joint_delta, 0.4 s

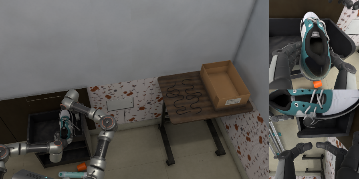R joints 105 40 -100 85 103 -91 54, 665 -317 558, -2 0 -100, 98 -17 -2, 8, tips 0 -14 129, 23 102 129, 0 12 131, -23 102 129. L joints 98 -8 -110 92 -153 68 14, 603 -184 470, 84 -34 -43, -38 -93 -1, 74, tips 0 49 145, 23 -40 147, 0 -43 146, -23 -47 147. Torso joints 188. Base. Camera -541 -318 2212, 60 -22 -77, -36 -93 -2

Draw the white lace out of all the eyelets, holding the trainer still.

R469406519399509479403501t500500500i500500500m500500500 L500499499498501499498485t500474497i500512498m500515498r500513499 B500500500
